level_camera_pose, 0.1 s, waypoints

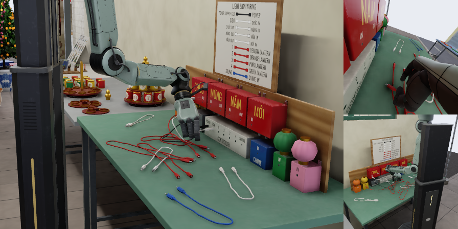R 107 509 1712, 24 97 -1, 0 0 -100, 9, tips 22 36 129, 24 77 131, 8 52 89, -14 48 80. Base. Camera 546, 0 23 97, 100 -2 0
R527627678524597499500500400009t500500500i500500500m500500500r500500500 B500500500

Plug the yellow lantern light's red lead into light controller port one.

R531633678531595496490500401009r500500499
